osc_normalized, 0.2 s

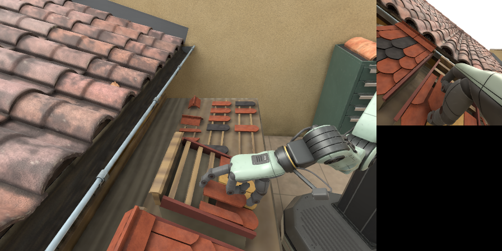R 721 155 981, 33 -10 -94, 88 -32 34, 72, tips 18 7 148, 27 50 76, 5 147 147, -13 45 71. Base. Camera 862 491 1468, -10 -83 -55, -98 18 -10

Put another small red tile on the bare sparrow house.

[0.016, -0.016, -0.049, 0.010, 0.026, 0.000, 0.01, 0.000, 0.000, 0.000, 0.000, 0.000, 0.000, 0.000, 0.000, 0.000, 0.000, 0.000, 0.000, 0.000, 0.000, 0.000]
